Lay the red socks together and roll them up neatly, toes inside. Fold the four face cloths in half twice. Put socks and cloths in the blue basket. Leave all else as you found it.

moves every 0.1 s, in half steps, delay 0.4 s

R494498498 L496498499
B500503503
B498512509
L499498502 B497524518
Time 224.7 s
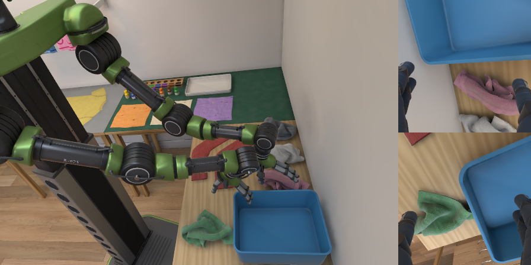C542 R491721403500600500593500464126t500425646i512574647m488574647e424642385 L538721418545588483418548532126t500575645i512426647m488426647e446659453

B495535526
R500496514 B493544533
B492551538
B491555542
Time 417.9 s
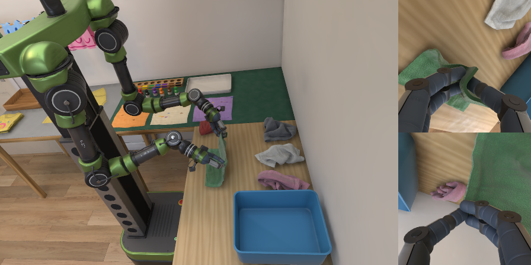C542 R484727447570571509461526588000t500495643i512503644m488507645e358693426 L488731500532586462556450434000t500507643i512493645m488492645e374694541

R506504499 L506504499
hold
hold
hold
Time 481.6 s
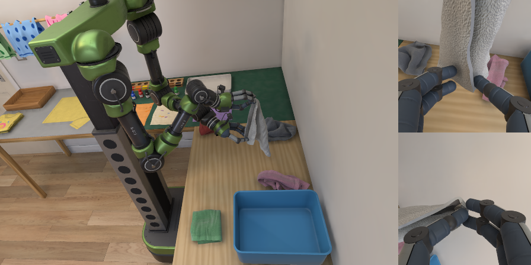C542 R522662473598517513520405476000t500496642i512510647m488503643e411693440 L512711474585553501501500400021t500520646i512481647m488482646e408693555

L498498513
L496498517
L496498519
L498498520
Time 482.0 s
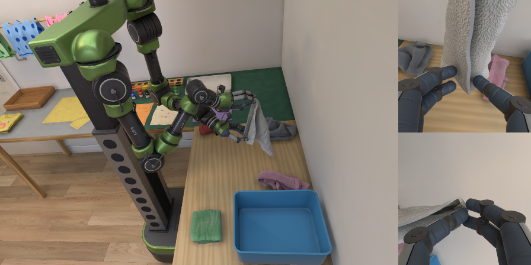C542 R522662473598517513520405476000t500496642i512510647m488503643e411693440 L512711475585553501501500400021t500520646i512481647m488482646e407693556

L498498520
L497500518
L498500510
hold
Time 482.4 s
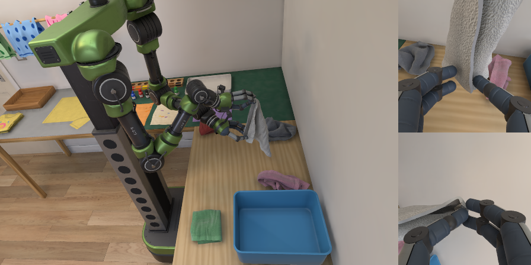C542 R522662473598517513520405476000t500496642i512510647m488503643e411693440 L512711478585553501501500400021t500520646i512481647m488482646e406693557

hold
hold
hold
hold
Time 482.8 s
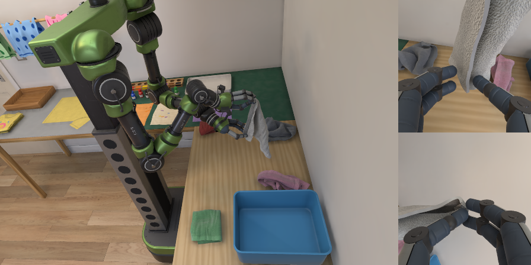C542 R522662473598517513520405476000t500496642i512510647m488503643e411693440 L512711481585553501501500400021t500520646i512481647m488482646e404692559

hold
hold
hold
hold
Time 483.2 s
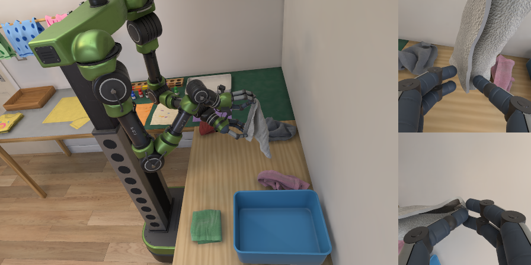C542 R522662473598517513520405476000t500496642i512510647m488503643e411693440 L512711481585553501501500400021t500520646i512481647m488482646e404692559

hold
hold
hold
hold
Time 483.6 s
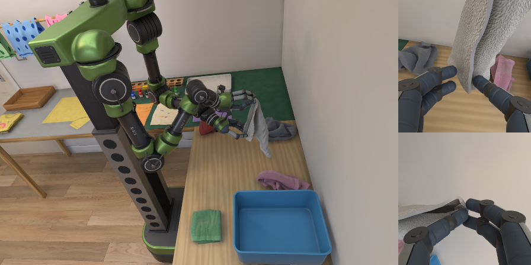C542 R522662473598517513520405476000t500496642i512510647m488503643e411693440 L512711481585553501501500400021t500520646i512481647m488482646e404692559

hold
Lt500499500i500501500m500501500
L498498496t500498499i500502499
L499500494t500493498i500505499m500505499
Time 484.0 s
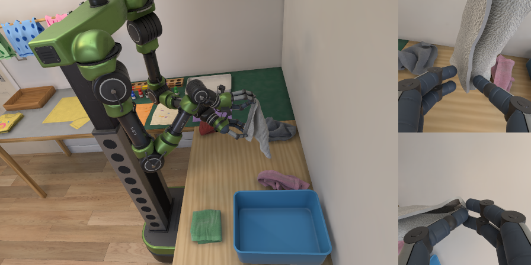C542 R522662473598517513520405476000t500496642i512510647m488503643e411693440 L512711481585553501501500400021t500520646i512481647m488482646e404692559

L499500492t500497500i500502500m500502500
L499500492t500496499i500503499m500503499
Lt500500501i500502501m500502501
L498500496t500497501i500504501m500504501
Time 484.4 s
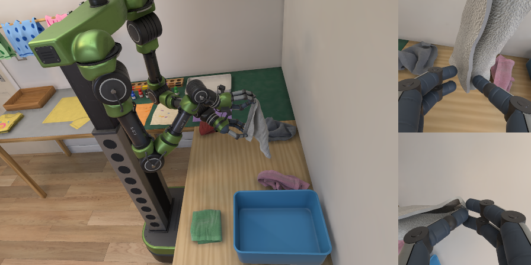C542 R522662473598517513520405476000t500496642i512510647m488503643e411693440 L512711481585553501501500400020t500519645i512482647m488482646e404692559

hold
L498498499t500496499i500503499m500503499
Lt500490496i500509497m500509497
L498498499t500484493i500513495m500513495
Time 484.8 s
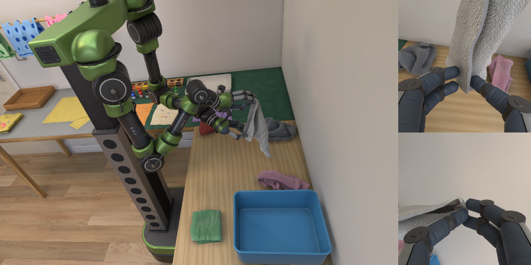C542 R522662473598517513520405476000t500496642i512510647m488503643e411693440 L512711479585553501501500400012t500515645i512485646m488485646e405693558

hold
Lm500509496
Li500511495m500509496
hold
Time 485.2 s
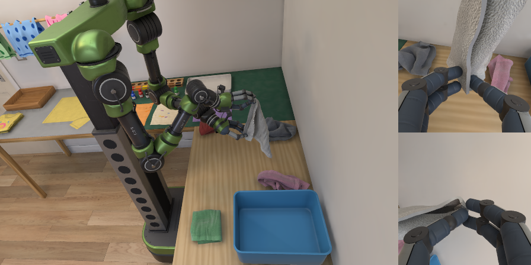C542 R522662473598517513520405476000t500496642i512510647m488503643e411693440 L512711479585553501501500400003t500510644i512490646m488490646e405693558

hold
hold
hold
hold
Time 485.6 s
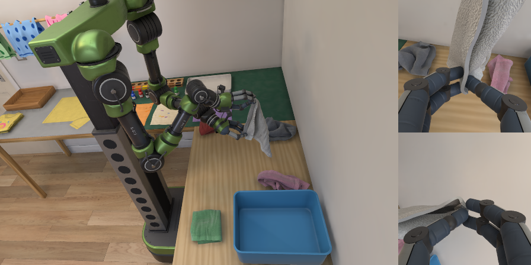C542 R522662473598517513520405476000t500496642i512510647m488503643e411693440 L512711479585553501501500400000t500507643i512491646m488493645e405693558

R495500497 L497498508504502498500
R493502495 L495498514509506497500
R490504493499498502500 L494498523515510496500
R487506494 L492498526518512495500
R486506493497498500500 L492496529519512494500
R486508493497498500500 L493496531520512492500
R487508491 L492496533522514493500
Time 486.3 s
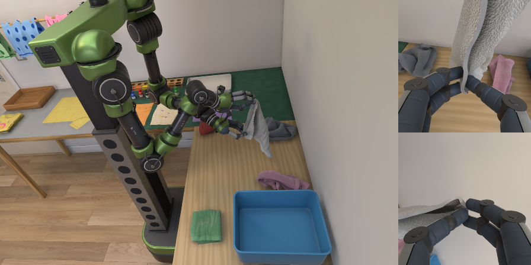C542 R521662472598517513520405476000t500496642i512510647m488503643e410693439 L512711480585552501499503400000t500507643i512492646m488493645e404692558

R487510491499498502500 L492494533523514492500
R484512491499498502500 L492492536525516493500
R481514492498498503500 L491492538526516491500
R481516492496498502500 L493490539526516491500
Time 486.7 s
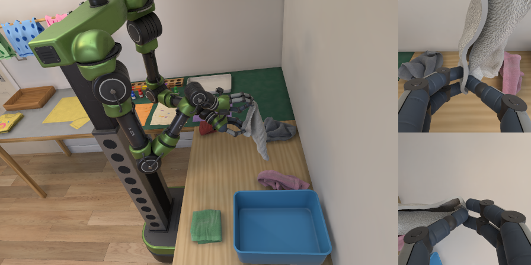C542 R519664471597518514521405478000t500496642i512510647m488503643e408694438 L511711486587549500492515402000t500507643i512492646m488493645e401692561

R481516492 L490492539528516491500
R481518492497498500500 L493488539528518491500
R481518492499496502500 L491488540530518492500
R481520492499496502500 L491486540530518492500
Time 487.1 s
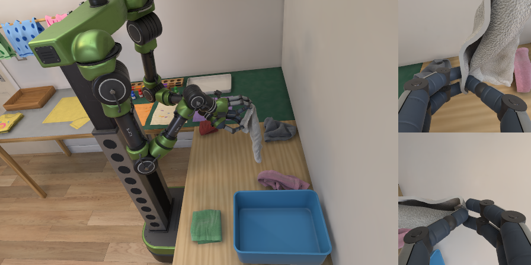C542 R517666470597520515523405479000t500496642i512510647m488503643e404694437 L510709492589545499483530406000t500507643i512492646m488493645e397691563

R480520493498496503500 L491486540530518492500i500510496
R479522495 L491484538530518489500
R479524495496498502500 L491484538530518489500
R479526495 L491482538531518490500t500489495
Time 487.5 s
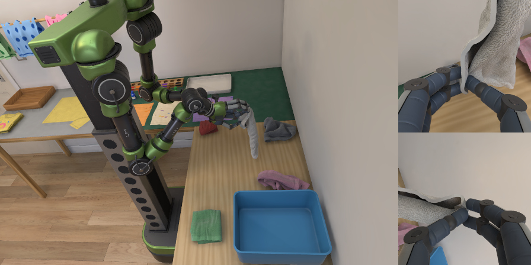C542 R514670468596521517524405481000t500496642i512510647m488503643e400693436 L509707499591540496476547415000t500507643i512492646m488494645e392689564

R481526496497496500500 L492482536530518492500
R480526498499496502500 L493480534530518492500
R480526498498496503500 L493482534528518491500
R481526499 L493480534528518491500
